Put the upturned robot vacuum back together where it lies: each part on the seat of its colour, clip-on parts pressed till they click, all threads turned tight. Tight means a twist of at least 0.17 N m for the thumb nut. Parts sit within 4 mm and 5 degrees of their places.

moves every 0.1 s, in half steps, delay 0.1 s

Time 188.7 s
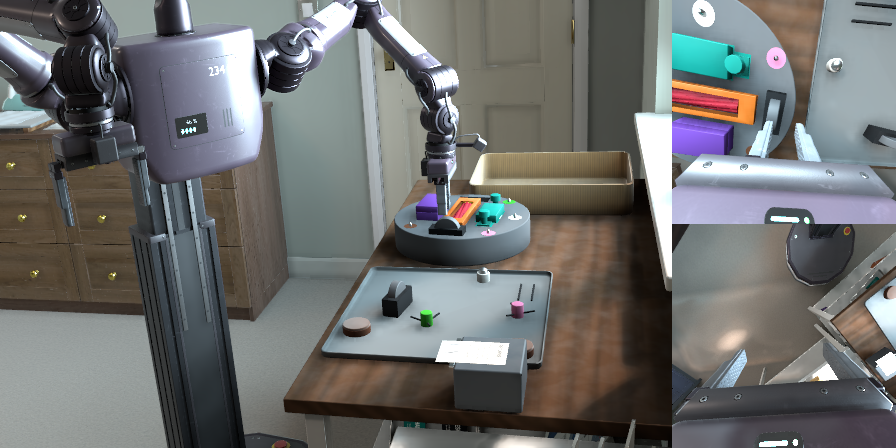C519 R405598561500600500581500559110e340516599 L547663720500600500474500403031e509547765

L478500443500464500500
L474498446500464500500
L472498445500464500500
L472498445498462500500
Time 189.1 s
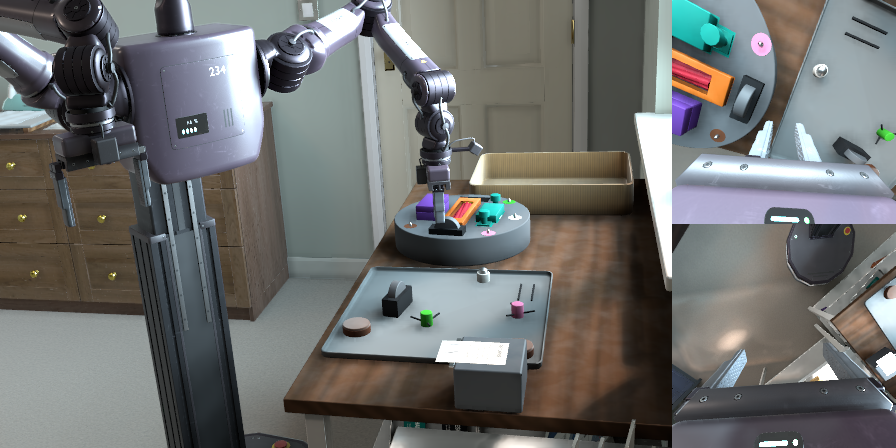C519 R405598561500600500581500559110e340516599 L542663707500600500501500400031e514552763

L472500445500462500500
L472500447500464500500
L470500447500464500500
L468500448500464500500
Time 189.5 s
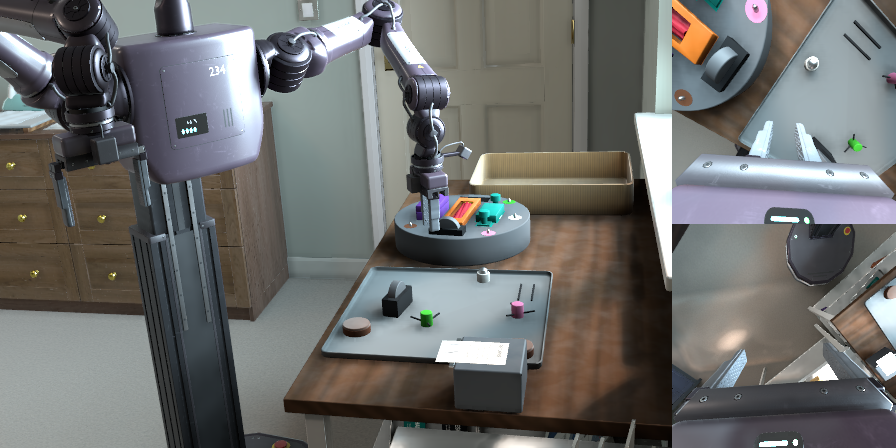C519 R405598561500600500581500559110e340516599 L536663693500600500533500405031e522560757

L468502448500464500500
L468504448500464500500
L465510450500462500500
L465516450500462500500
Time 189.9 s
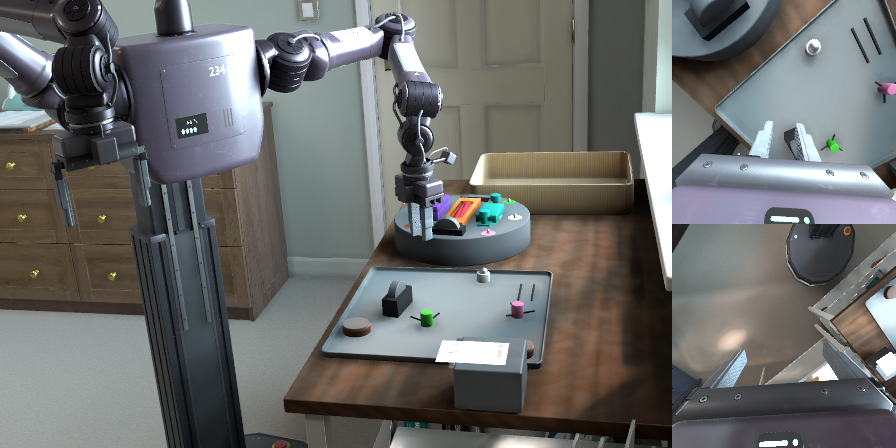C519 R405598561500600500581500559110e340516599 L530663683500600500554500416031e527567751

L463520453500464500500
L463524453500464500500
L463526453500464500500e523538444
L464526455500466500500e519536445
